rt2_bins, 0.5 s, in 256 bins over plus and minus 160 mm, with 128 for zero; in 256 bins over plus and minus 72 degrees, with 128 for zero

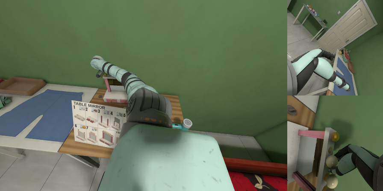R 384 -743 253, -58 -29 -76, 62 -77 -17, 16, tips 9 23 104, 17 51 104, 3 52 105. L 407 111 363, 48 -88 1, -84 -46 29, 81, tips 13 10 103, 18 -89 104, 3 -89 105. Base. Head -80 45. Camera 29 -79 722, 9 -70 -71, -98 -17 5

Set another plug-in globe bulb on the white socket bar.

0 127 130 119 128 128 128 254 129 129 127 128 128 128 128 128 127 127 129 128 128 128 128 0 128 128 128 128 128 128 128 128 128 128 128 128 128 128
